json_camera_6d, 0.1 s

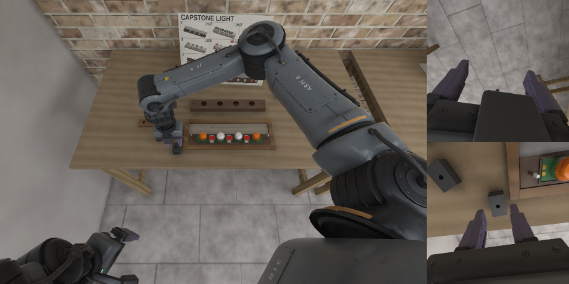R -157 2 735, 0 45 89, 100 -4 2, 40. L -216 264 416, 0 45 89, 45 -80 40, 94. Base. Head -52 63. Camera 1567, 0 -45 -89
{"right": {"position": [-0.157, 0.002, 0.735], "rotation": [-0.049, -0.893, 0.448, 0.999, -0.044, 0.021], "gripper": 0.040}, "left": {"position": [-0.216, 0.264, 0.416], "rotation": [-0.892, -0.401, 0.207, 0.451, -0.796, 0.404], "gripper": 0.094}, "base": [0.000, 0.000, 0.000], "head": [-0.906, 1.100]}

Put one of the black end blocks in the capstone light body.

{"right": {"position": [-0.157, 0.004, 0.740], "rotation": [-0.054, -0.893, 0.448, 0.999, -0.048, 0.024], "gripper": 0.040}, "left": {"position": [-0.216, 0.264, 0.416], "rotation": [-0.893, -0.401, 0.207, 0.451, -0.796, 0.404], "gripper": 0.094}, "base": [0.000, 0.000, 0.000], "head": [-0.904, 1.100]}
